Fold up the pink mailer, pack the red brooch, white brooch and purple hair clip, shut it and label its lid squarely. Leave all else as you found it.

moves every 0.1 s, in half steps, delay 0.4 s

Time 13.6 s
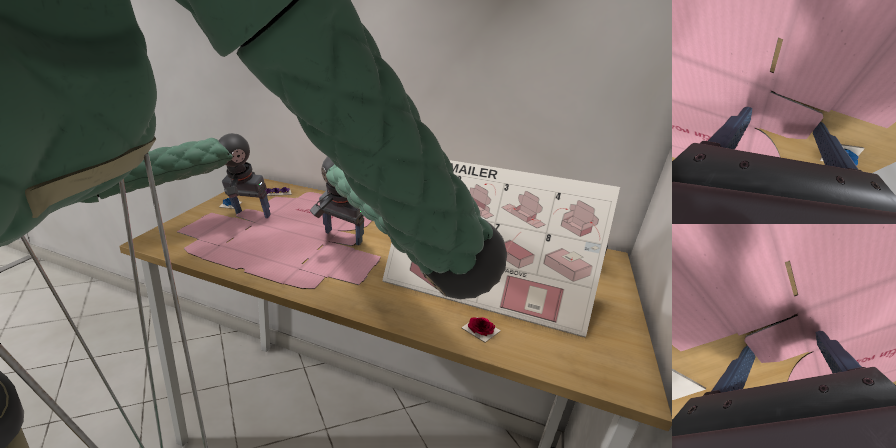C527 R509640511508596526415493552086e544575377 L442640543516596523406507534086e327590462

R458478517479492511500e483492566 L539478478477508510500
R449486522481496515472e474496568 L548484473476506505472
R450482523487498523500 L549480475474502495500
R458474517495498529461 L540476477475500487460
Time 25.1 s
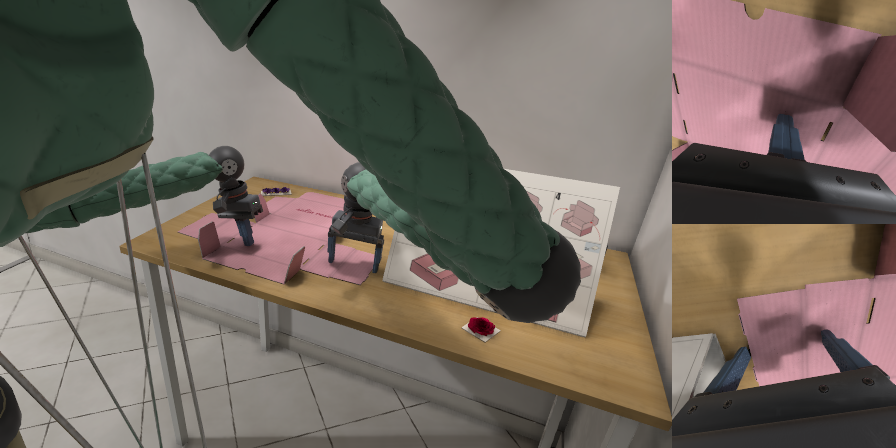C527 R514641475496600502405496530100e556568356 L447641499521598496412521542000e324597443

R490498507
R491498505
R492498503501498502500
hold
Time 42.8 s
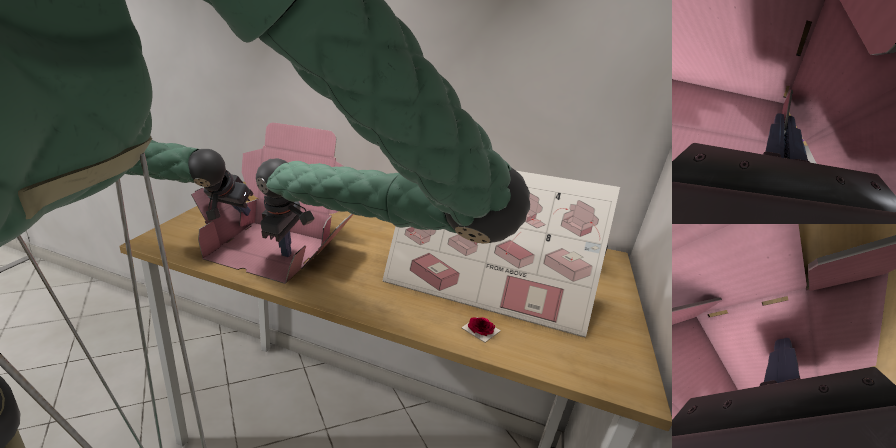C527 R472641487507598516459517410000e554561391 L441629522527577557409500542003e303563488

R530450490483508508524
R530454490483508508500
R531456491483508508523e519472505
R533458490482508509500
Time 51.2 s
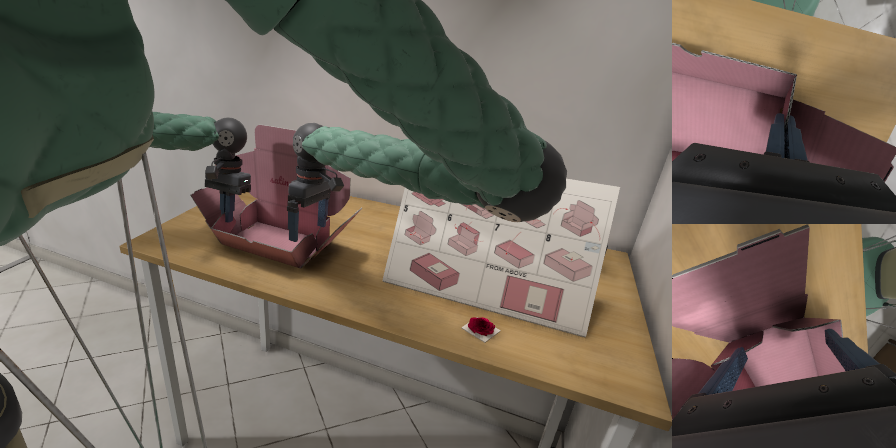C527 R486623484496600492448491415109e563551389 L432627505493599486411500545003e312558497

L502536503
hold
hold
hold
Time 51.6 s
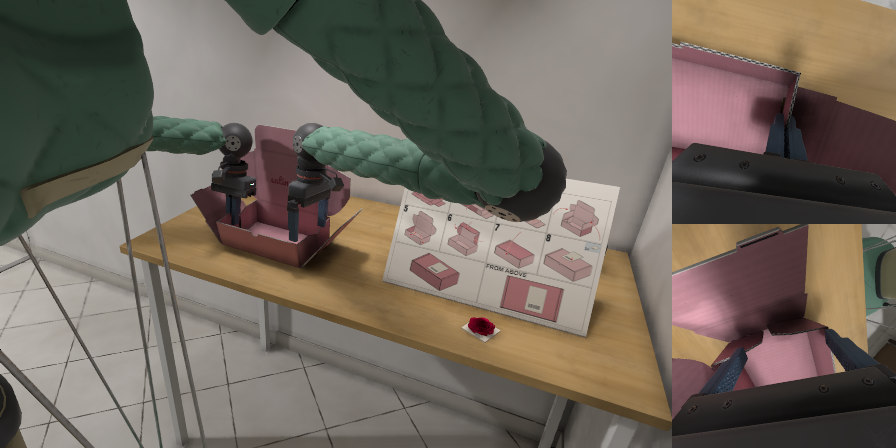C527 R486623484496600492448491415109e563551389 L435632510493599487411500545003e316559498

R498518494505504496500
R498528494518506491500
R498532494524504489500
R501532494521502489495
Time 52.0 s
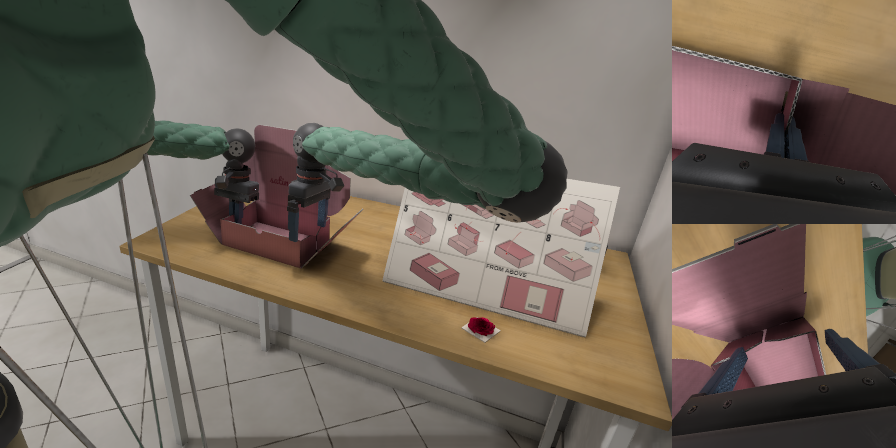C527 R486623484496600492448491415109e564551389 L436635512494599487410500544002e317560497

R502526496511502494500
R500520497
R500516497 L498506494
L498500494500500500518
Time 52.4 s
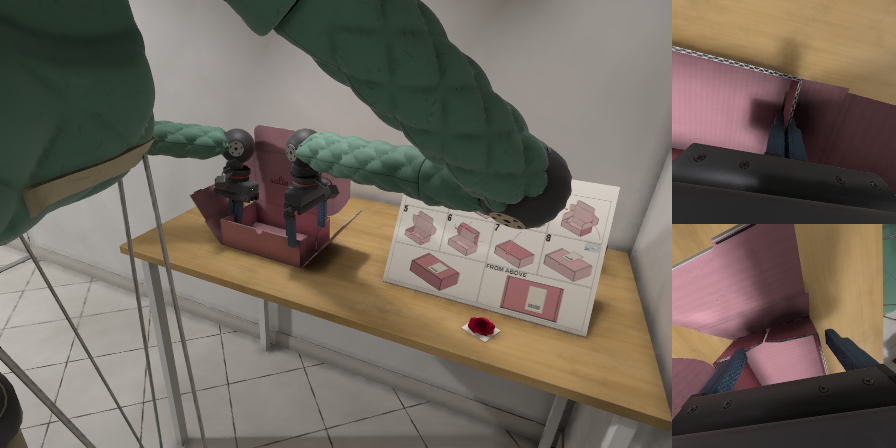C527 R486626484503600506446507416110e564553385 L436635512494599487410500544002e316560497

hold
L498498497
hold
hold
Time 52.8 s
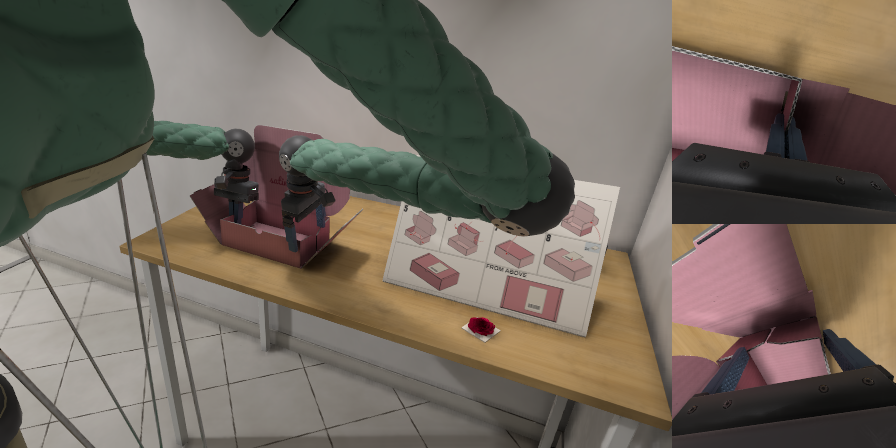C527 R486627484507599515446516417105e564553383 L436635511494599488410500544002e316560497

hold
L500492500500500500510
L500460500e502484516
L496426505502500499497
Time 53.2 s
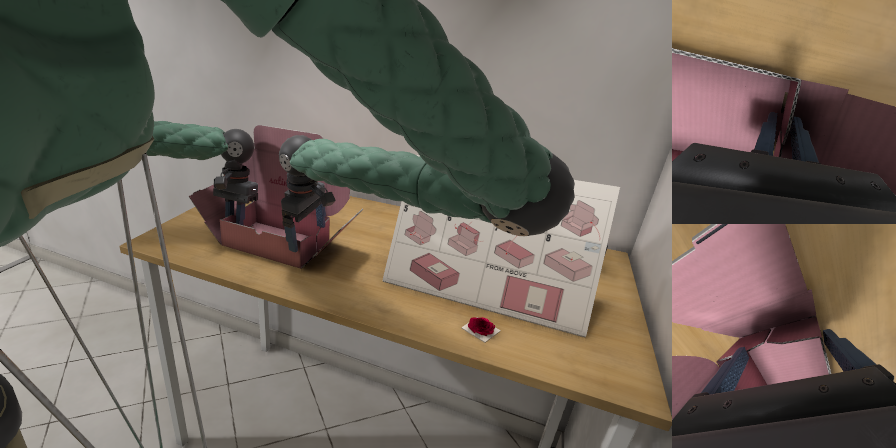C527 R486627484508599514446516417105e564553383 L435635511494599487410500544020e316560497

L474426525508500494500
L450448543513500490495
L434460556516500488500
L432460560516500485497
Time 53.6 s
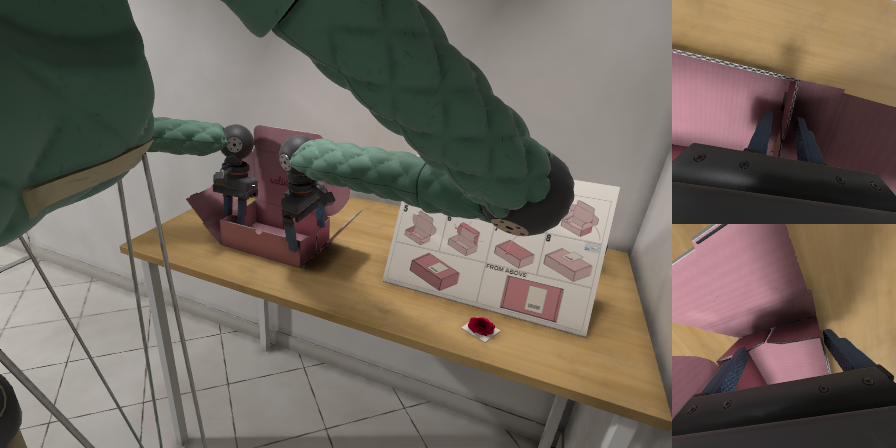C527 R486627484508599514446516417105e564553383 L436630511494599487410500544030e316559498

L433460557518500484500
R502516496 L434460558519500485500
L435458557517500487500e424448490
L442462552516500488500
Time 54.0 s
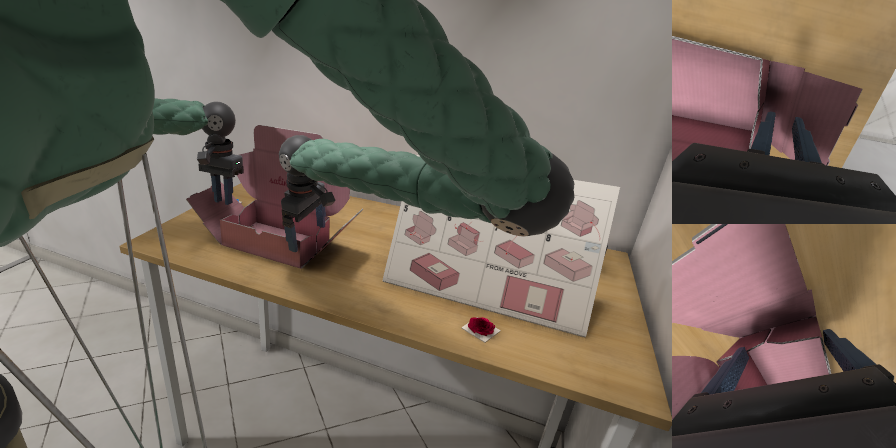C527 R486627484508599514446516417105e564554383 L425619520501600497410502544022e304551499

L461474535511500491500
L486490511505500496497
hold
hold
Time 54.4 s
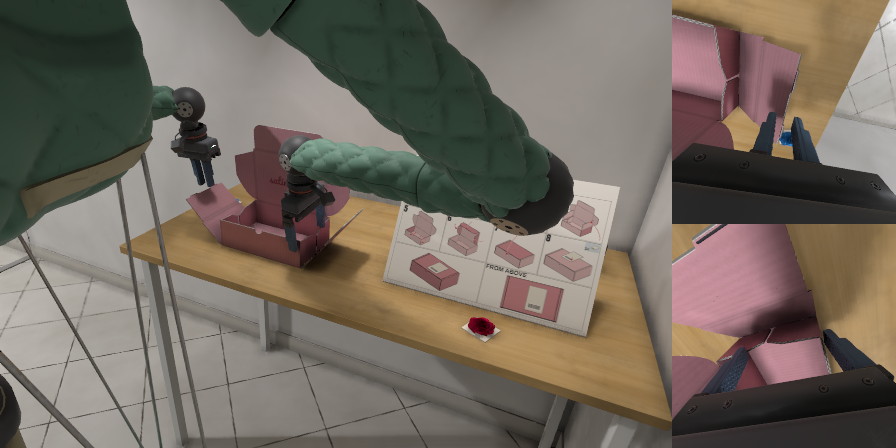C527 R486627484508599514446516417105e564553383 L412611532511599509411506545022e286542497

hold
hold
hold
L499542498502498496500
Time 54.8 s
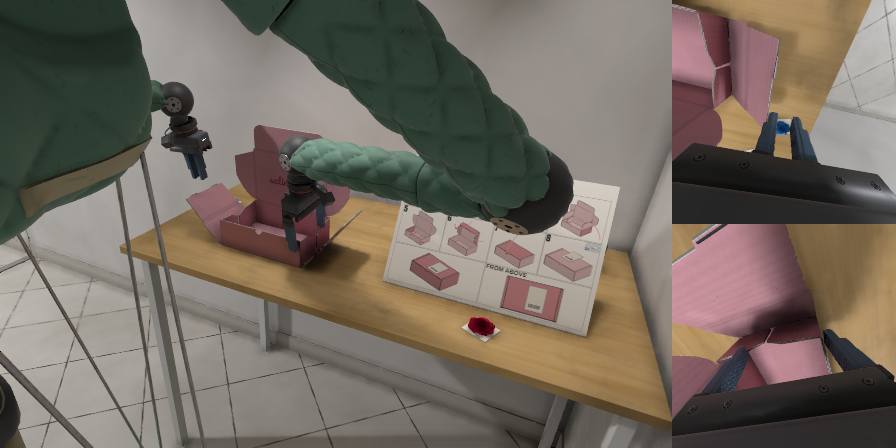C527 R486627484508599514446516417105e564553383 L408609535514598513411507545019e280537495

L503576498501498489516
L529548485500498480500
L561486474498498474531
L577462469495498471500
L577474466492498470507e519524498
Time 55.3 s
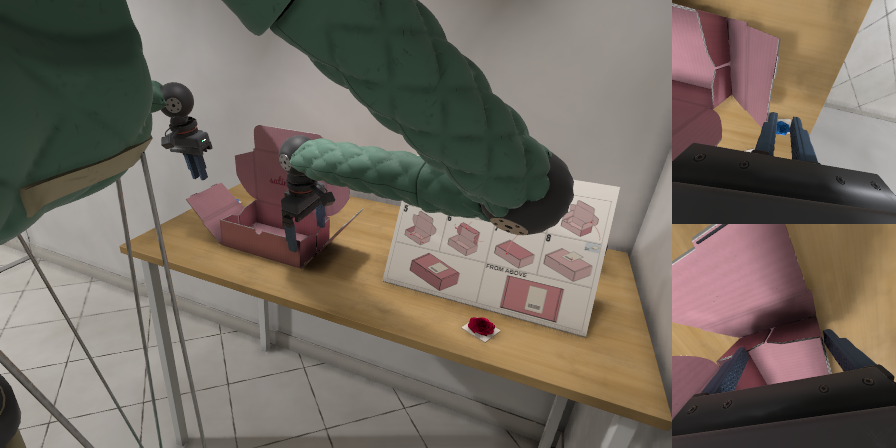C527 R486627484508599514446516417105e564553383 L408611535515598513411508545019e280538494

L568496470493498468500e515528491
L564518468492496466511e513536480
L564534466492496466500
L568534463494496466497
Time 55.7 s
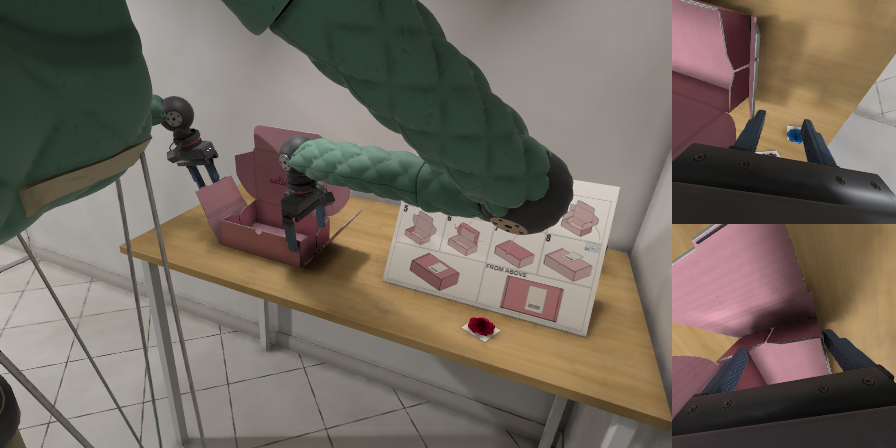C527 R486627484508599514446516417105e564553383 L418615531531594512413523543050e281544491

L582532452497496470500
L595538443501496479495
L564528466510496497500
L522514486518496514497
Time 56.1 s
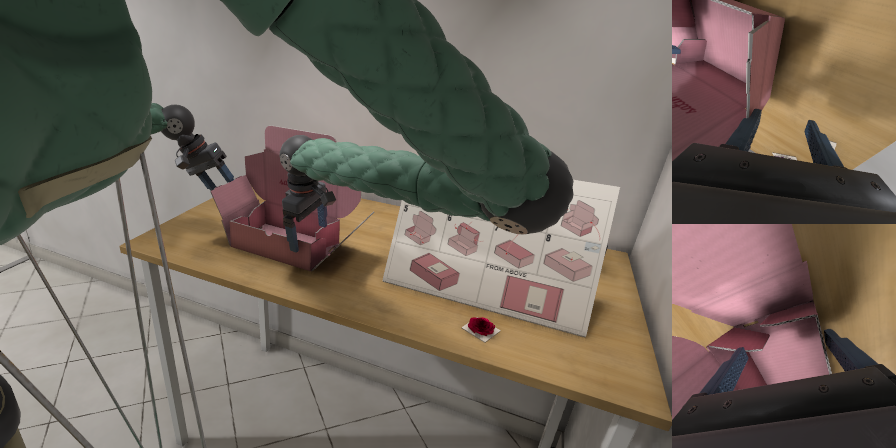C527 R487627485509599514446516418109e564553383 L429616528552585508420545539062e282549487

L498510497520496523500
L495512496518498524497
L496512498517498525500
L497512500517498525500
